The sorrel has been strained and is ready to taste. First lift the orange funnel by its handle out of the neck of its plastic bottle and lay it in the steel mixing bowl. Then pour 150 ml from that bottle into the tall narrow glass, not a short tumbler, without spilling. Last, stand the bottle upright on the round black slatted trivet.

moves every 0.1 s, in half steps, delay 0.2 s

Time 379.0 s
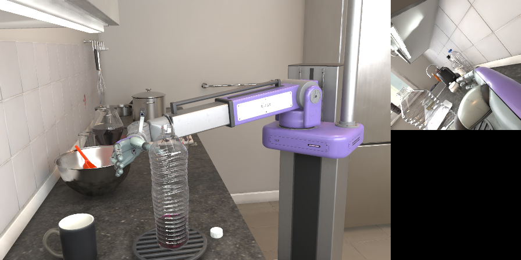C513 R459564468562509422421500438093t515490622i522604619m504605623r488606619l472602598e472560536

done
